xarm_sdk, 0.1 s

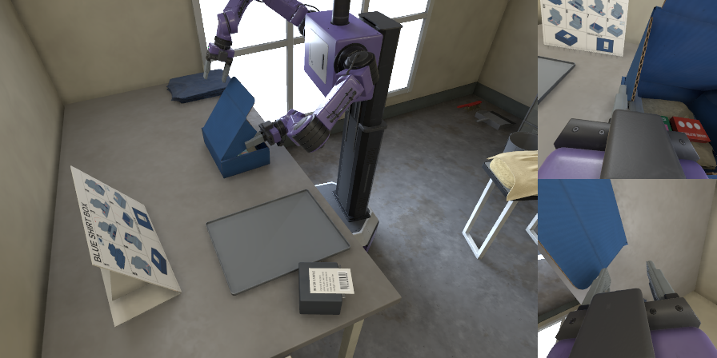R 524 -103 309, 37 6 -93, 92 9 38, 66. L 452 135 129, 96 16 -21, 17 -99 1, 6. Base. Camera 593 1207 894, -15 -73 -66, -97 24 -5
right.set_servo_cartesian([524.1, -103.3, 308.5, 157.8, -1.5, 96.0])
right.set_gripper_position(594)
left.set_servo_cartesian([451.9, 134.9, 129.1, 178.1, -78.0, 11.6])
left.set_gripper_position(58)
base.move(0.0, 0.0, 0.0)

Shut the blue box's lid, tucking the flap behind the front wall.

right.set_servo_cartesian([488.2, -36.8, 310.2, 158.2, -0.1, 99.2])
left.set_servo_cartesian([452.6, 135.2, 128.4, 178.1, -77.9, 11.7])
left.set_gripper_position(4)
base.move(0.1, 0.0, 0.0)
